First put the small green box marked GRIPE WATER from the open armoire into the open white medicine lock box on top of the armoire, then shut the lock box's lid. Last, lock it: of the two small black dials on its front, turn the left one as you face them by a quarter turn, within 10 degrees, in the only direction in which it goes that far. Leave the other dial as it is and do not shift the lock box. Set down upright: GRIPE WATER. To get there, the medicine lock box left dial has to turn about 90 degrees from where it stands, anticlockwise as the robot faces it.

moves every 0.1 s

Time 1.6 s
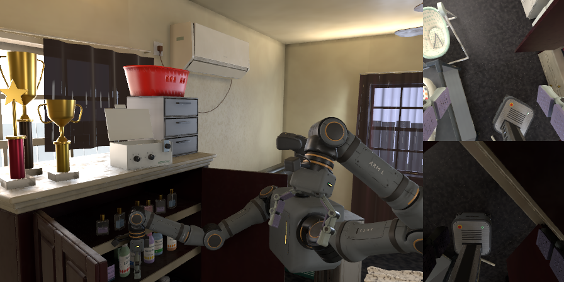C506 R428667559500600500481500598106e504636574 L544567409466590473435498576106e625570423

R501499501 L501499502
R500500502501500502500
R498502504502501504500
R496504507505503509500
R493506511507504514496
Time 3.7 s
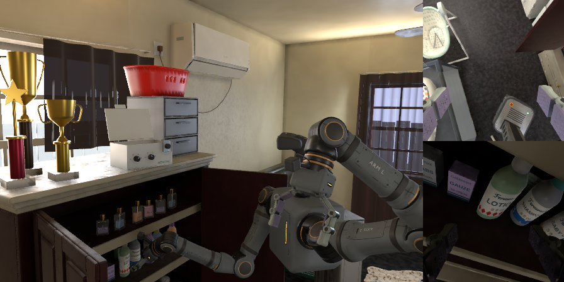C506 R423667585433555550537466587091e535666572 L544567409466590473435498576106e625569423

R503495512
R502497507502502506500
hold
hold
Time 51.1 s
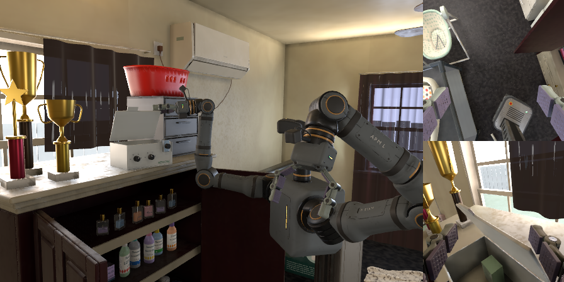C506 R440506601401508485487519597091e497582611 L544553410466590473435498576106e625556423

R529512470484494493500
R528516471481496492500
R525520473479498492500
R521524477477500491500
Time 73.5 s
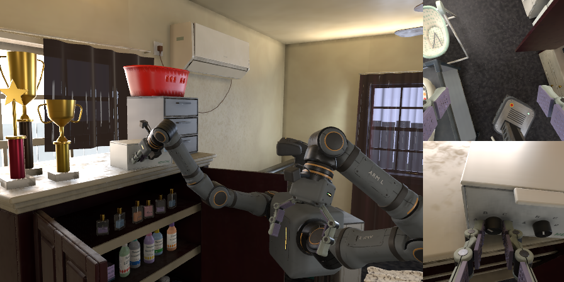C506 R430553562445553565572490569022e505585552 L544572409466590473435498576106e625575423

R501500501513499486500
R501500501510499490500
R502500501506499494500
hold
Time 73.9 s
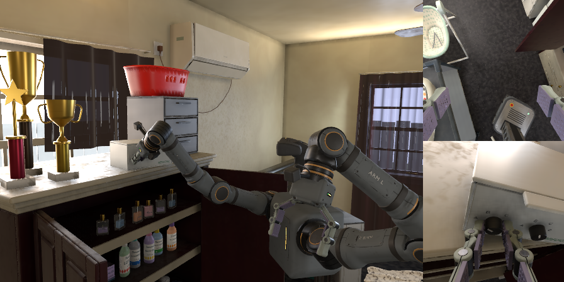C506 R430553562452550572569472566022e507581552 L544572409466590473435498576106e625575423

hold
hold
hold
R502500501499500500512
hold
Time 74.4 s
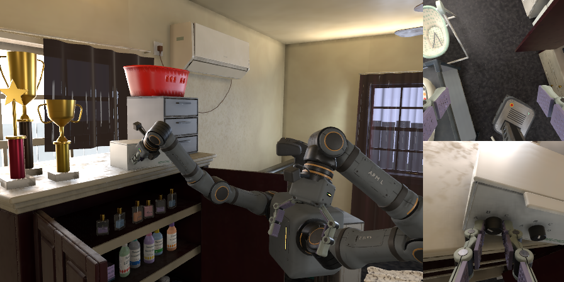C506 R430553562452550572569471566022e507581552 L544572409466590473435498576106e625575423

hold
hold
R502499502
R504498499
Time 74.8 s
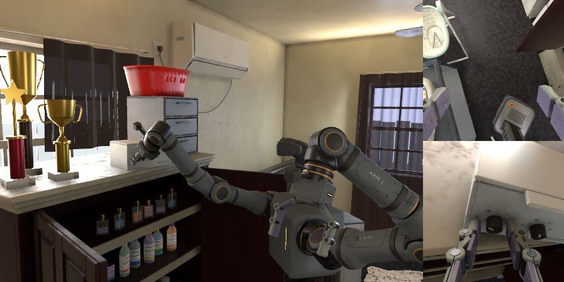C506 R430553561452551572569471566034e507580552 L544572409466590473435498576106e625575423

R506496495500499500500
R508493489500498501500
R507489482497495503500
R505484477493491505500
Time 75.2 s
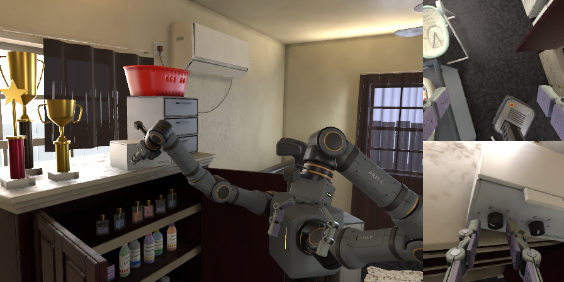C506 R431552558451551571568472568034e508579551 L544572409466590473435498576106e625575423

R503480474488488506514
R504477475485487507500
R507472477483487508534
R509467481482487509500
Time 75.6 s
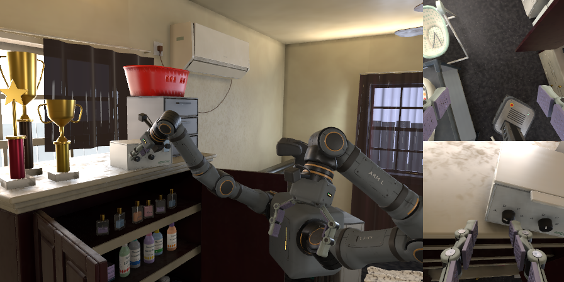C506 R432545550440555557561485578048e511573551 L544572409466590473435498576106e625575423

R510462486482488510522
R510458492484488511500
R509460497488490511500
R507467500491492510500
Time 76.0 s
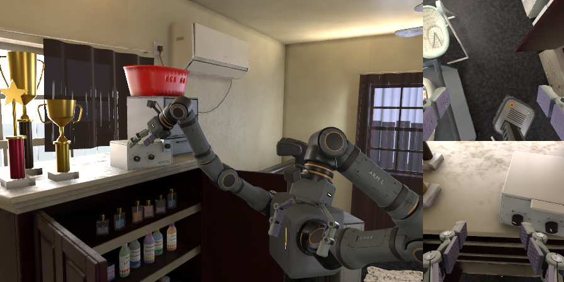C506 R435534546428557540551505586070e513567553 L544572409466590473435498576106e625575423

R505477501494494507500
hold
hold
hold
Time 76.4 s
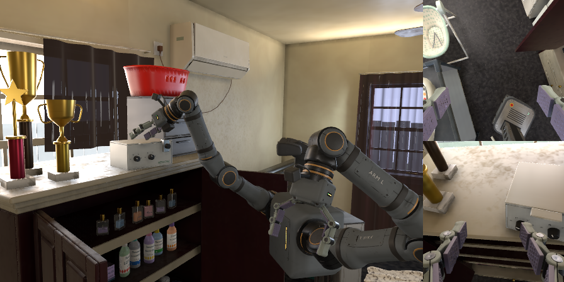C506 R436528546423554533546512588070e514566554 L544572409466590473435498576106e625575423

hold
hold
hold
hold
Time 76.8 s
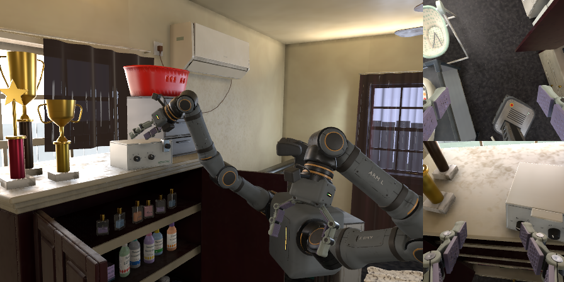C506 R436528546423554533546512588070e514566554 L544572409466590473435498576106e625575423

hold
hold
hold
hold
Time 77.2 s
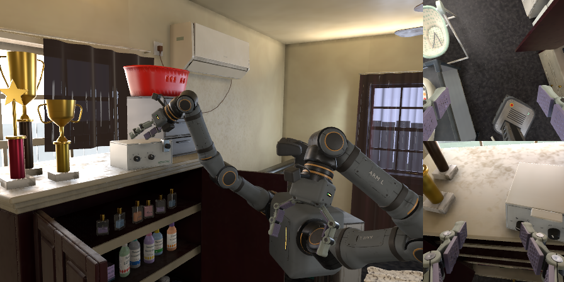C506 R436528546423554533546512588070e514566554 L544572409466590473436498576106e625575423

done
